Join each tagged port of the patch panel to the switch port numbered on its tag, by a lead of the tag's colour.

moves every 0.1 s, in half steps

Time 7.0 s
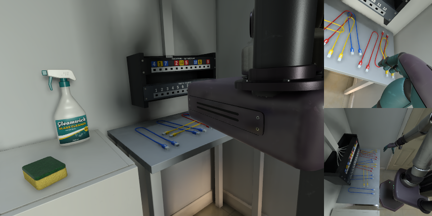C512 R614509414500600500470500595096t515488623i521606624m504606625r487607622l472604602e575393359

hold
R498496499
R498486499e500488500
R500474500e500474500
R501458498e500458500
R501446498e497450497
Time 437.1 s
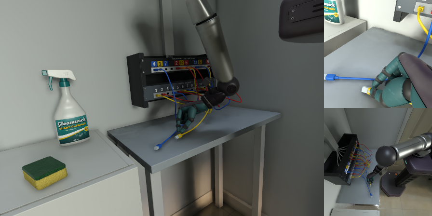C512 R517552408455583467429489570000t515538624i517553626m507543573r490540565l479539559e531434389

Rt499504500
R501502498t500502499
Rt500510497i501490497m500500498r500500499l500501499
Rt502516494i503483493m500500497r500500497l501500497
Rt502518493i503482492m500500497l501501497
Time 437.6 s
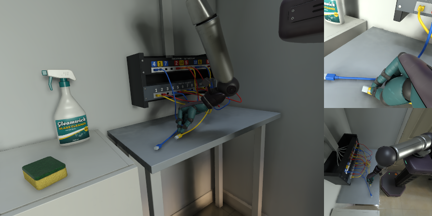C512 R516552408455583467429489570000t515540624i517549625m507543572r490540564l479539558e531435389

R503498500t501512496i502489496m500500497
R509496508495500496500t501508497i501495498m500500499
R515492516492498491500t501497499i499506500m500500501r500500501l500500501
R520490523488498487500t500488500i498515501m500500504r500500502l500500502
R521488524486498485500t500488500i498520502
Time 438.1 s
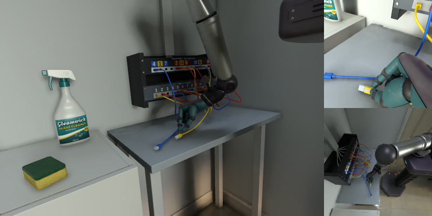C512 R518551410460584463428496570001t515534624i516557627m507543573r490540564l479540558e531432391

R517492517i499513499r500500502l500500502
R509494511
R505496504t501499500
Ri499501500
hold
Rt500501500
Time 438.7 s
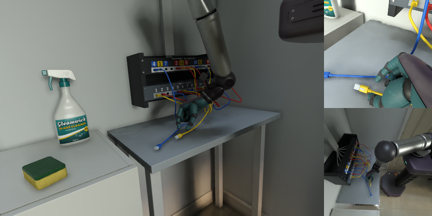C512 R520551412463584460428501569013t515527624i515567625m507543574r490540566l479540560e533430392

R500502494t500503500i500498500
R489508482498500499500t500501500i500500501
R478516473498498499500i500501500
R477522472t500499500i500501500
R484526478e489524482
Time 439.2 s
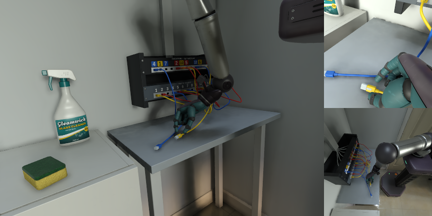C512 R517553409464584460428502569011t515528624i515567626m507543574r490540566l479540560e532431391

R492526488e494526492
R497522495e497522497
R500518497e498522499
R501512498e498514499
hold
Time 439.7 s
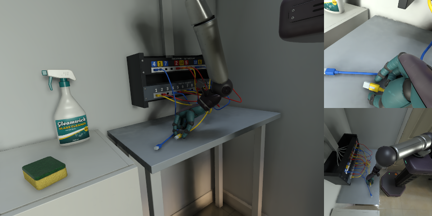C512 R516557407463584460427501569011t515528624i516566625m507543574r490540566l479540560e531435390

Rt500503500i500498500
Rt500504500i500496500
hold
Rt499504500i500495500
Rt499504500i500495500
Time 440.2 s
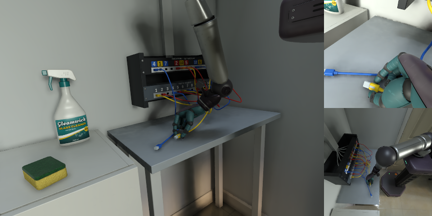C512 R516557408463584460428501569006t516532624i516563626m507543574r490540566l479540560e531435390

Rt499504500i500494500
Rt499499500i500493500
R505508494t500505499i501493498
Rt501512496i502486495m500500497r500500497l500500498
Rt502520493i503481492
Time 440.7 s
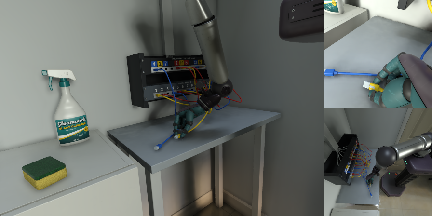C512 R516557408463584460428501569003t516534624i516560626m507543573r490540564l478540559e531435390

Ri503481492m500500497r500500497l501500497
R507502495t501519493i503480492m500500497r500500497
R508496497m500500497l501501498
R507488498m500500497r500500497l501500498
R507480501m500500497r500500497l500500498
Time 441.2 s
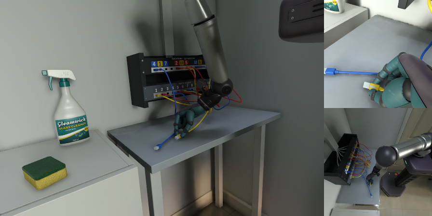C512 R516556407463584460427502569000t516538623i517556625m507543568r490540560l479540555e531434390

R506476502t501513496i501486495m500500497l500500498
R506478502t500507498i500494498m500500497r500501497l500500498
Rt500504499i500497499m500500497l500501498
Rl500501498
Rm500501498r499501499
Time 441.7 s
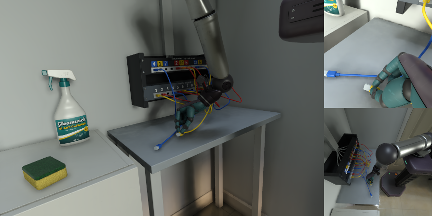C512 R517553408464584460427502569000t515538623i517554624m507544564r490541557l478541552e531431390

R502496501t501505499i501496499l500501499
Rr500501499l500501499
Rr500501499
Rt501506498i501495498r500502499
R503502500
R503512500
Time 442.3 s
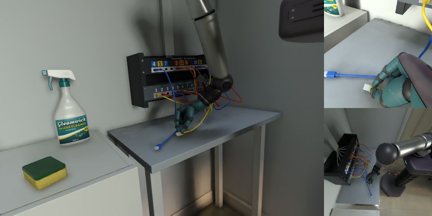C512 R517553408464584460427502569000t515539624i517553624m507545563r490543556l478542551e531430390

R503518500t500504499i500497499
R501516498t500499501i500502501m500500502r500499501l500499501
Rt499489501i498511501m500498504r500498504
Rt499488501i498513501m500499507r500498507l501498505
Rt498488500i498510501m500500504r500500505l501499503
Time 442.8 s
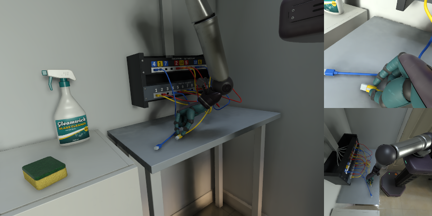C512 R517555408464584460427502569004t515532624i516560625m507543567r490541559l478541553e531433390

Rt499495500m499500502r500500502l501499506
R504496501498500499500t500499500m499500502r500500502
R509490511493498496500l500499504
R513486519487498491500m500500502r500500502
R516482527481498488500m500500502r500500502
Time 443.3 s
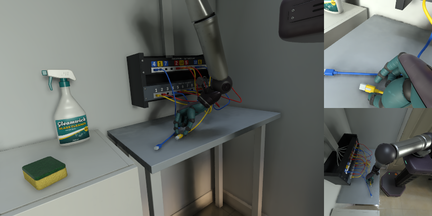C512 R517554409466583457427505568011t515528624i515565625m506543571r490541564l478539559e532431392

R516480527479496487500m500500502e514474520
R516480527481496488500m500500502r500499501
R516484522484496491500m500500502r500499501
R512488516490498494500m500501502
hold
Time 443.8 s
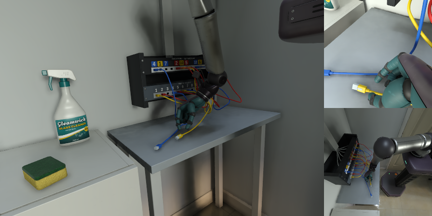C512 R520551414473580446427519565011t515528624i515565625m506543574r490540565l478539559e535427396

hold
hold
hold
R490502481498502499500t500499500i500501500
R479506463
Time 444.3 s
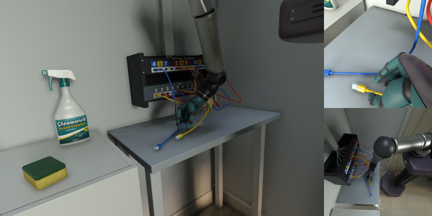C512 R520551413474579445427521565012t515528624i515566625m506544575r490540566l478539559e535427396

R476514455497502497500
R479522460
R487526475
R495526488
R500522494
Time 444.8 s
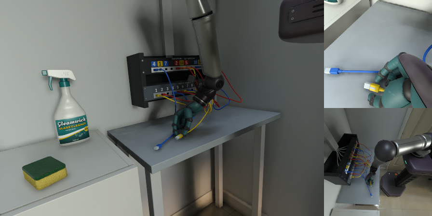C512 R516556407474579444428522565013t515527624i515566625m506544575r490540566l478539559e533429393

R501516498
hold
hold
Rt500505500i499499501
Ri499499501
